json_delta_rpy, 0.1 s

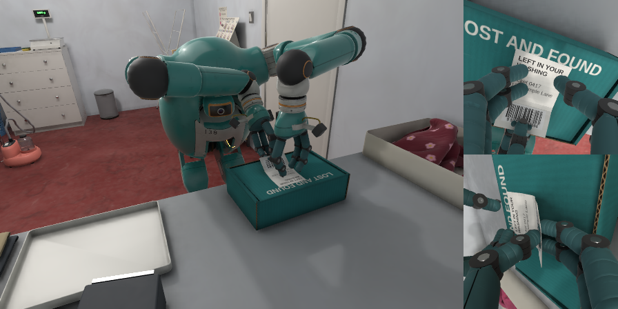R 465 33 888, 71 3 -71, -70 -3 -71, 0, tips 0 -8 145, 12 6 146, -12 5 146. L 551 36 897, 0 1 -100, 33 -94 -1, 28, tips 0 23 145, 12 -21 146, -12 -22 146. Base. Camera 1058 -284 1238, -84 29 -46, 34 94 -4

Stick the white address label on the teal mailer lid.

{"right": {"position": {"x": -0.3, "y": -0.4, "z": 0.0}}, "left": {"position": {"x": -0.3, "y": -0.8, "z": -6.7}}}
